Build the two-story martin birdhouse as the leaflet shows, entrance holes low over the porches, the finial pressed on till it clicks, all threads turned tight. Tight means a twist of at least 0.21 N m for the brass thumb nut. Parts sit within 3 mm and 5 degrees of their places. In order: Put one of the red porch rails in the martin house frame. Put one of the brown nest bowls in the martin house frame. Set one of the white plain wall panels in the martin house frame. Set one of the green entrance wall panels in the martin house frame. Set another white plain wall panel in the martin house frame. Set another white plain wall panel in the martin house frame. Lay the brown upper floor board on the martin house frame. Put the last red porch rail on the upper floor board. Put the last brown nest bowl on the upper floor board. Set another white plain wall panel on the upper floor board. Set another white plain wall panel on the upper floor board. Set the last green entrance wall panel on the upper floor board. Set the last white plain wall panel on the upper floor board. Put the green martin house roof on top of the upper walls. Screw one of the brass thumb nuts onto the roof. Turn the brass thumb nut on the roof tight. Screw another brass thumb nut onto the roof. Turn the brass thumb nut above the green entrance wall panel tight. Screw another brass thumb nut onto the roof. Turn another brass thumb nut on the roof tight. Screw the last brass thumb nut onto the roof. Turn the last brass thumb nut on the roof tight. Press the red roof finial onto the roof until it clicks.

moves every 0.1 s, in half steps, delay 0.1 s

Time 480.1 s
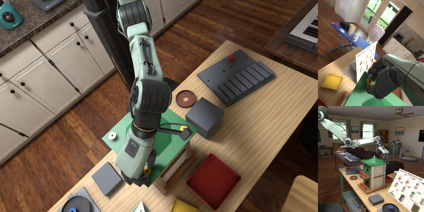C558 R463642282500600499429500429017t514538648i531573649m508574649r487549574e463591391

R500498502502540500500t512536485i497483494m499482492r500501497
R502498500502540502500r500501497
R502498498500538502500t513534486m499486494r500501497
R502498498500532500500t515534486i495481493r500501497
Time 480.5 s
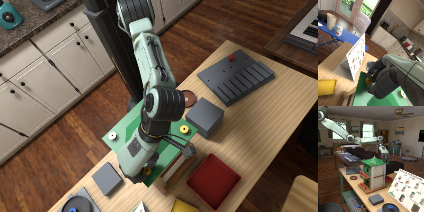C558 R463642282500600500412500453013t512540647i532573650m507570648r487550570e467581384

R502498498500520500500
hold
Rt518535485r500501499
hold
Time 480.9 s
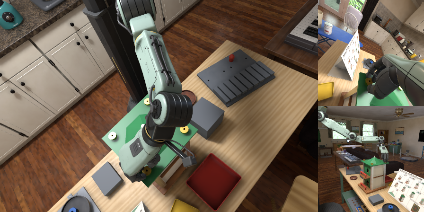C558 R463642282500600499408499461013t512540647i532574650m507570648r486551568e468577381

Rt515527491i497485495m500490496
Rt505509498i499495498m500497498
Rt500499500i499500500m500500499r500499501
Ri499501500m500501500
Rt501499500
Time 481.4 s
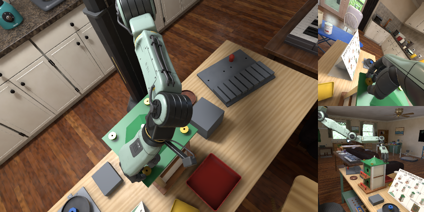C558 R463642282500600500408499461017t510537647i532575650m506572648r486550568e468577381

Ri500501500m500501500
Rt501498500i500503500m500503500
R500500500t504494500i500506499m500507500r500499503
Rt507493501i499507500m501508501r500499506
Rt507496501i499503500r500498507
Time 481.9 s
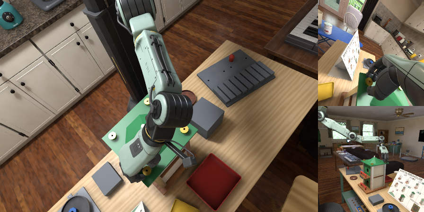C558 R463642282500600499408500461023t512535647i532578650m506576649r486550569e468577381

Ri499500500m501502501r500499507
Rm501500500r500500505
Rt501501500i500499500
Rr500500502
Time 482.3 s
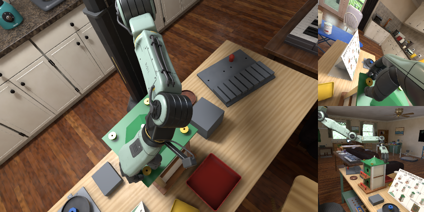C558 R463642282500600500408500461031t519531648i531581650m508581650r487549579e468577381

hold
R500500500500498500500
R500500500500488500500
R500500500500476500500
R500500502500460500500
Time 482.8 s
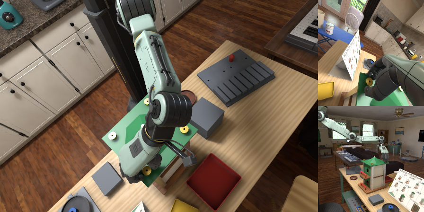C558 R463642282500600500410500457030t519531648i531581650m508581650r487548580e468579382

R500500500500448498500
R498500500500444498500
R498500500500440500500
R500500500500436500500
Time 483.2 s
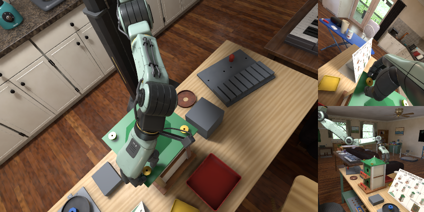C558 R463642282500600500435500424030t519531648i531581650m508581650r487548580e461594392

R498500500500434498500
R500500500498436498500
R500500500498438498500
R500500498500446498500
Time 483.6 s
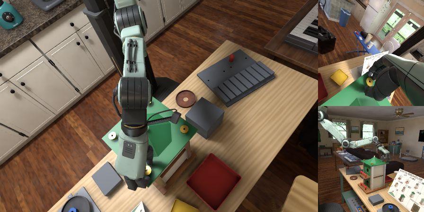C558 R463642282499600500479500402030t519531648i531581650m508581650r487548580e454599397

R500500498500460498500
R500500500500476498500
R500500500500490498500
hold
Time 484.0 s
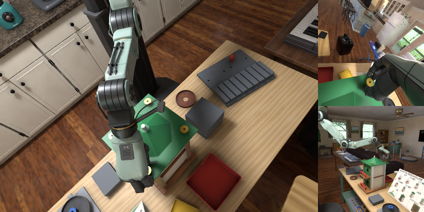C558 R463642282500600500504500400030t519531648i531581650m508581650r487548580e451599396

hold
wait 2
Rt500502500i500497500m500497500
R500500502t500506500i500493500m500493500
R500500502500502500500t500509500i500490500m500490500
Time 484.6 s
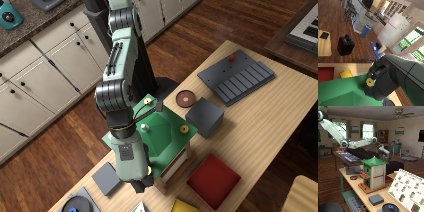C558 R463642282500600500505500400026t519533648i531578650m508578650r487548580e451599396

R500500500500506500500t500509500i500495500m500495500
R500500500500512500500t501500500i500499500m500499500
R500502500502518500500t502513496i499494498m500494497r500500498
R500502500502528500500t503527490i498487495m499487493r500500496
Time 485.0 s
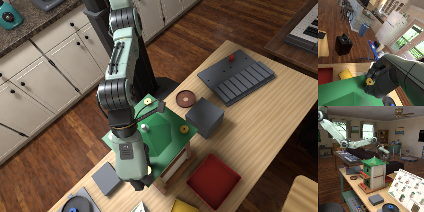C558 R463642282501600500496500400020t519535649i531574650m508575650r487548579e452599396

R500500500500536500500t505536485i497482493m499482491
R498498500500538502500t504532487i497485494m499483492r500500496
R498498502500540502500t504525491i497489496m499485494r500500497
R498498502500542502500t505526491m498484494r500500497
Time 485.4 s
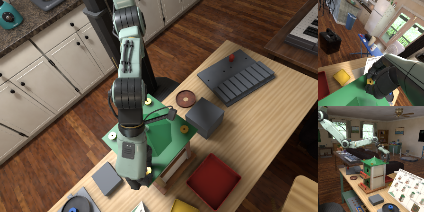C558 R464642282501600500468500405016t517538648i531571649m509576650r487548574e456598396

R496498502500542500500t507529489i497487496m498481492r500501497
R496498502500542500500t509532487i497485495m499480491r500501497
R496498502500540502500t510534486i497484494m500480491r500501497
R496498502502538502500t512534486r500501497
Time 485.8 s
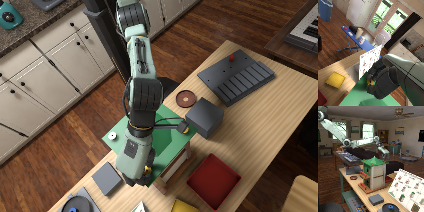C558 R464642282501600499441500419015t513539647i532570649m508575650r487549570e461594393

R496498504502532502500
R496498504502520500500t515534486m498479490r500501498
hold
Rt517534486r500501499
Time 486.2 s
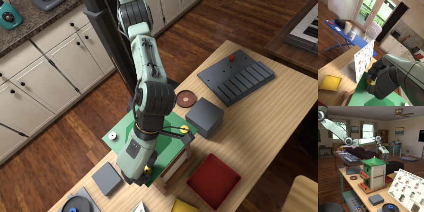C558 R464642281501600500430500429014t511539647i532569649m509575650r487551568e463591390

hold
Rt514526491i497490496m498483493
Rt505509498i499496499m499494498
Rt499500500i500501500m501500500
R494498504t500499500m501501500r500499500
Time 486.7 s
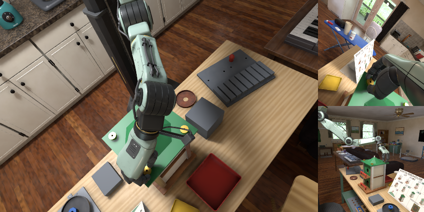C558 R464642281500600500430500429015t511539647i533570649m508576651r486551567e463591390

Ri499501500
Rt501500500m500501500
Rt500498499i499501499m500503499
Rt503494500i499506499m500506500r500499504
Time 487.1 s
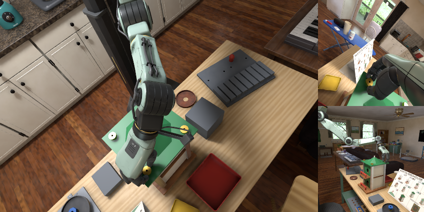C558 R463642282501600500429500429020t511536648i533573650m509577651r487550567e463591390

R502500502500500500500t506494501i499508500m500504500r500499506
Rt506496501i498507500m500502500r500500508
Rt504500501i499503501r500499507
R500500500t502501501m500499500r500499506
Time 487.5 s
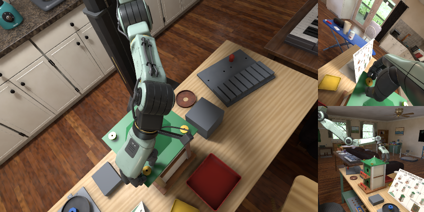C558 R463642282500600500429500430032t517531648i531581649m509581650r487550575e463591390

Rt502501501
Ri500499500
Rt501500500r500500501
R500498500t500499500i500501500m500501500
R500488500t500495500i500504500m500505500
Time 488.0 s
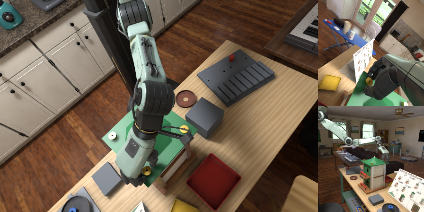C558 R463642282501600500429501429030t519532649i531581650m509581650r487548579e463591390

R500476500t500492500i500507500m500508500
R500462500i500506500
R504454502
R516462505500498502500
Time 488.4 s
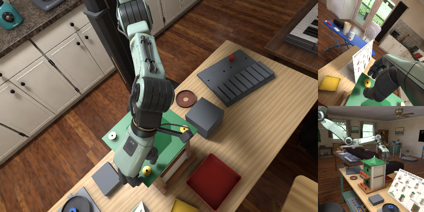C558 R463637282501600500429500429044t519525649i531587650m509588650r487548580e463590390

R533478513502496502500
R557490521502492502500
R580498533502488502500
R598502544504486504500
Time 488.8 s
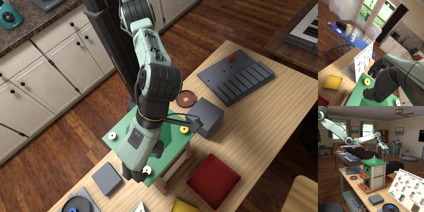C558 R473631285499600501432500426046t519524649i531588650m509589650r487548580e468592392

R606506553504484504500
R609510559502484504500
R607514563502484502500
R603518567504482502500
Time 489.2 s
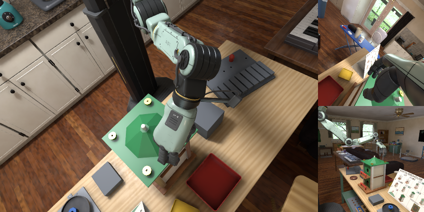C558 R493632296496600502440499420046t519524649i531588650m509589650r487548580e476595399

R599520570504482502500
R595522574502482502500
R594524580502482502500
R590526584504482502500
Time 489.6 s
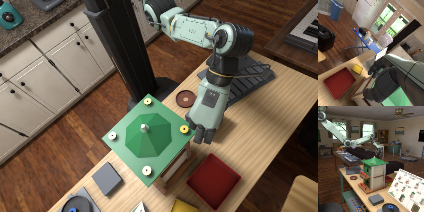C558 R515637312494600503452500412046t519524649i531588650m509589650r487548580e483600409

R584530586504482500500
R578532591502482500500
R574536593502482500500
R570538595504482500500
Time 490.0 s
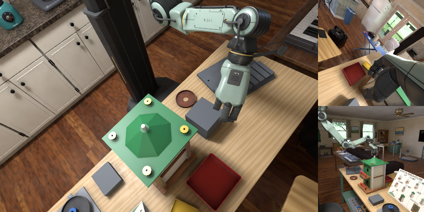C558 R536644334492600503466500406046t519524649i531588650m509589650r487548580e488607424

R564540599504480500500
R559540602502480500500
R555544602502480498500
R551546604502480498500
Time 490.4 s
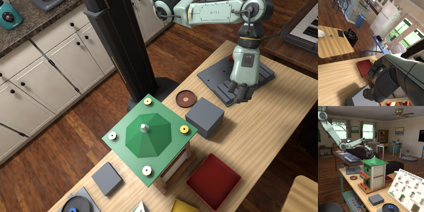C558 R550653356491600503481501402046t519524649i531588650m509589650r487548580e488613436

R547546604502478498500
R541548606502478498500
R537550608502478498500
R531550609502476498500
